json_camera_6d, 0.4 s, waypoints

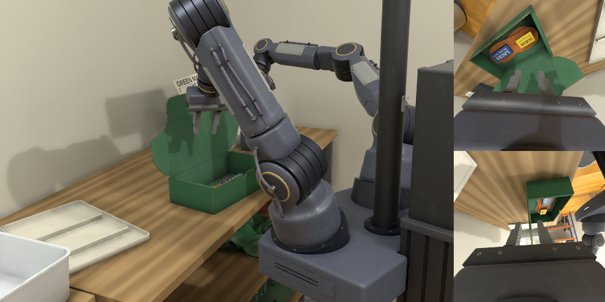R 47 -135 1685, -38 86 -34, 79 12 -60, 33. L -58 -57 1397, -13 78 61, -96 6 -28, 35. Base. Camera 578, -4 -95 -30
{"right": {"position": [0.047, -0.135, 1.685], "rotation": [0.476, 0.492, 0.729, 0.795, 0.116, -0.596], "gripper": 0.033}, "left": {"position": [-0.058, -0.057, 1.397], "rotation": [0.255, 0.618, -0.743, -0.958, 0.056, -0.283], "gripper": 0.035}, "base": [0.000, 0.000, 0.000]}

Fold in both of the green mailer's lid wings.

{"right": {"position": [0.046, -0.135, 1.685], "rotation": [0.475, 0.487, 0.733, 0.795, 0.121, -0.595], "gripper": 0.033}, "left": {"position": [-0.130, -0.091, 1.357], "rotation": [-0.232, 0.517, -0.824, -0.971, -0.077, 0.225], "gripper": 0.033}, "base": [0.000, 0.000, 0.000]}
